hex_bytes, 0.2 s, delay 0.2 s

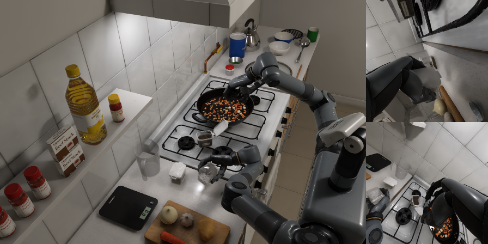R 180 811 1077, -3 100 -5, -89 0 46, 9, tips 17 29 108, 26 64 109, 6 44 75, -13 40 67. L 46 1102 910, -66 39 -64, 69 0 -72, 50, tips 17 -14 124, 27 -79 125, 6 -81 125, -16 -81 121. Camera 1171, -4 65 76, 100 6 0

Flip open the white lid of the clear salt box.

89782DA3A7FB9C481FE808008008008008008008008008008008008008288028157B4B7D765A1C800800800800800800800800800800800800
